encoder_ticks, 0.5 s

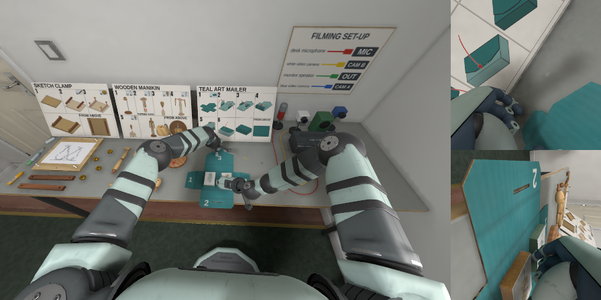R joints 98 11 31 109 -17 35 -125, 465 20 9, 64 2 -77, -1 100 1, 48, tips 8 -2 104, 10 81 105, 5 36 62, -8 34 54. L joints 86 5 60 48 39 6 -47, 656 67 0, -7 1 -100, -99 14 7, 29, tips 13 -11 91, 13 -69 91, 5 -36 63, -8 -34 56. Torso joints 733. Base. Camera 129 4 665, 63 3 -78, 5 -100 0
3165,2174,2405,3289,1859,2447,623,48,8,-2,104,10,81,105,5,36,62,-8,34,54,3022,2103,2730,2595,2487,2116,1509,29,13,-11,91,13,-69,91,5,-36,63,-8,-34,56,733,0,0,2048

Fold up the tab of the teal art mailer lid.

3156,2171,2402,3275,1861,2438,625,48,13,-2,105,12,80,106,5,36,62,-8,34,54,3030,2126,2733,2651,2491,2143,1526,29,13,-11,91,13,-69,92,5,-36,63,-8,-34,56,733,0,0,2048
